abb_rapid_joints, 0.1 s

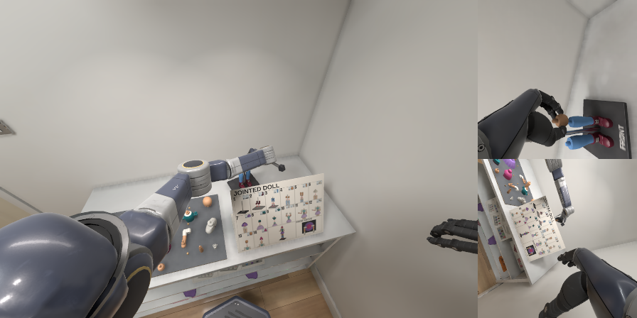R joints 91 65 -45 114 98 -101 -49, 359 -364 433, 30 -17 -94, 51 86 0, 96, tips 15 -12 123, 21 106 124, 4 106 125, -13 107 122, -28 104 102. L joints 7 68 -82 37 24 -65 42, 707 190 177, -3 47 -88, -100 -8 -1, 18, tips 16 -31 125, 24 -66 126, 6 -62 125, -10 -43 56, -22 -42 51. Torso joints 661. Base. Camera 112 28 788, 68 27 -68, 36 -93 0
T_ROB_R: MoveAbsJ [91.3,65.4,-44.7,113.9,97.9,-100.7,-49.2], vmax, fine, tool0;
T_ROB_R: g_MoveTo 96.0;
T_ROB_R: Set_thumb [14.9,-12.1,123.1];
T_ROB_R: Set_index [21.1,105.7,124.2];
T_ROB_R: Set_middle [4.0,106.3,125.3];
T_ROB_R: Set_ring [-12.5,106.7,121.6];
T_ROB_R: Set_little [-28.1,104.4,102.2];
T_ROB_L: MoveAbsJ [7.2,68.1,-82.0,37.1,23.5,-64.7,42.0], vmax, fine, tool0;
T_ROB_L: g_MoveTo 18.3;
T_ROB_L: Set_thumb [15.6,-30.6,124.8];
T_ROB_L: Set_index [24.0,-65.6,125.9];
T_ROB_L: Set_middle [6.0,-62.1,124.9];
T_ROB_L: Set_ring [-10.3,-43.0,56.0];
T_ROB_L: Set_little [-21.8,-41.6,50.8];
Set_torso [660.9];
Set_base [0.0,0.0,0.0];

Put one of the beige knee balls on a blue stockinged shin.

T_ROB_R: MoveAbsJ [91.3,65.4,-44.7,113.7,97.9,-100.7,-49.4], vmax, fine, tool0;
T_ROB_R: Set_thumb [14.9,-12.0,123.1];
T_ROB_L: MoveAbsJ [8.8,67.3,-82.3,37.4,22.7,-62.9,41.6], vmax, fine, tool0;
T_ROB_L: g_MoveTo 3.8;
T_ROB_L: Set_thumb [16.6,-44.6,120.8];
T_ROB_L: Set_index [22.0,-55.6,122.9];
T_ROB_L: Set_middle [6.0,-58.1,122.9];
T_ROB_L: Set_ring [-10.4,-43.3,55.9];
T_ROB_L: Set_little [-21.3,-41.6,50.7];
Set_base [-0.1,-0.1,0.0];
